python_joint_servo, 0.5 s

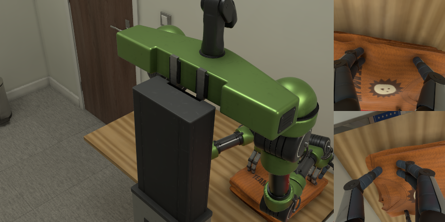R joints -9 11 90 -12 -63 -161, 597 -156 880, 0 0 -100, -99 14 0, 29, tips 0 -24 145, 12 23 147, -12 22 146. L joints -21 1 99 -15 -63 -156, 515 78 863, 0 0 -100, 100 0 0, 106, tips 0 62 146, 12 -61 147, -12 -61 146. Torso joints 695. Base. Camera -716 -625 2109, 56 60 -58, 73 -68 0
right.servo_j([-0.165, 0.190, 1.570, -0.214, -1.093, -2.805])
right.gripper.move(0.029)
right.move_thumb(0.000, -0.024, 0.145)
right.move_index(0.012, 0.023, 0.147)
right.move_middle(-0.012, 0.022, 0.146)
left.servo_j([-0.372, 0.022, 1.727, -0.262, -1.099, -2.727])
left.gripper.move(0.106)
left.move_thumb(0.000, 0.062, 0.146)
left.move_index(0.012, -0.061, 0.147)
left.move_middle(-0.012, -0.061, 0.146)
torso.move(0.695)
base.move(0.000, 0.000, 0.000)

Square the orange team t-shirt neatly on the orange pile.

right.servo_j([-0.165, 0.189, 1.517, -0.221, -1.039, -2.791])
right.gripper.move(0.030)
right.move_thumb(0.000, -0.023, 0.145)
left.servo_j([-0.372, 0.021, 1.723, -0.263, -1.091, -2.729])
left.gripper.move(0.103)
left.move_thumb(0.000, 0.062, 0.145)
left.move_index(0.012, -0.059, 0.147)
left.move_middle(-0.012, -0.058, 0.147)
